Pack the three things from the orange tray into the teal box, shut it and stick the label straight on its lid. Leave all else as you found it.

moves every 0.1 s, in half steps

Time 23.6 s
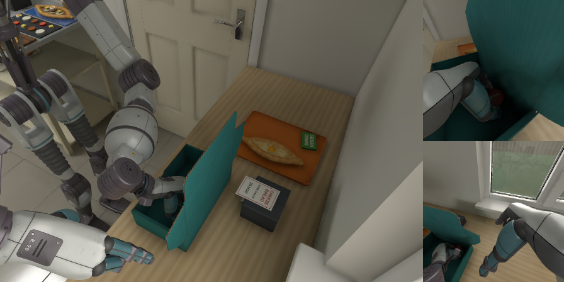C547 R459613298522589540588500452083t521486652i522625654m508554593e317603300 L488689348534588467431500428030t523477653i522409655m509444579e439646459

L504518497t501493499i501507499
L501508498t500498500i500502500
Lt500501500i500499500
L500504500500500500500
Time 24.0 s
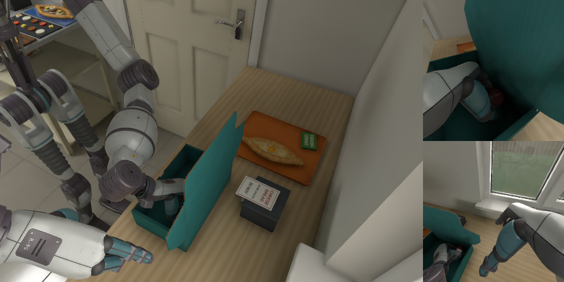C547 R459613298522589540588500452083t521486652i522625654m508554593e317603300 L488690348534588467431500428032t523479653i522409655m509444579e438647459

Li500499500
Lt500501500i499498500
Lt500503500i499496500
Lt499507500i499490500m500501504
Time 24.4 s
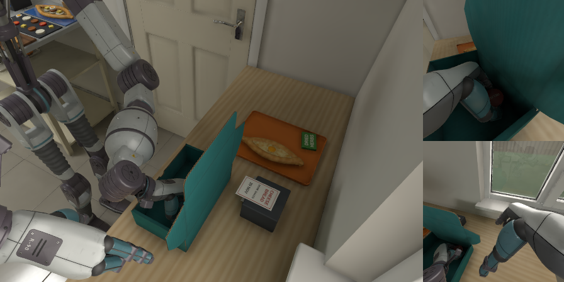C547 R459613298522589540588500452083t521486652i522625654m508554593e317603300 L488690348534588467431500428034t523481653i522408654m509444579e438647459

Lt499511500i499485500m500502508
Lt498515500i499480500m500502509
Lt498513500i499483499m500501509
Lt499509500i500488499m499500506
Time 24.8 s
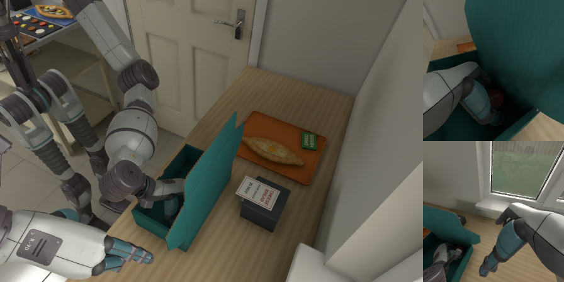C547 R459613298522589540588500452083t521486652i522625654m508554593e317603300 L488691348534588467431500428057t522494653i521388654m509446590e438647459

Lt498502500i500497500m499499505
Lt499496500i501503501
Lt499491500i500509501m500500499
Lt500487500i501513501m501501496
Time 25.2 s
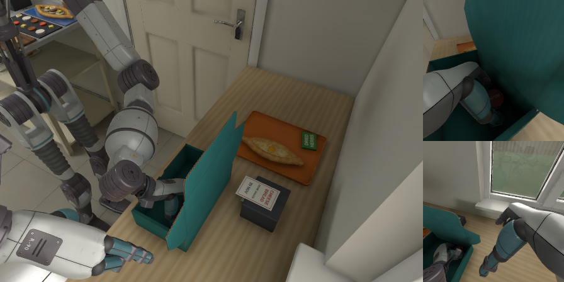C547 R459613298522589540588500452083t521486652i522625654m508554593e317603300 L488690348534588467431500428053t522491653i522390655m508446592e438647459

Lt500488500i501512500
L499502502m500500497
L498494504t499499500i500501500m500499500
L494482506t498506500i499494500m500499503
